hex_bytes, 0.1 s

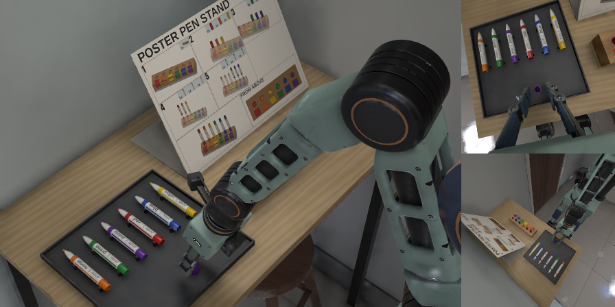R -58 1011 714, -26 94 23, 67 0 75, 38. Camera 1067, 0 72 70, 100 0 0

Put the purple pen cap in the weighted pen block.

800800800800800800FF6
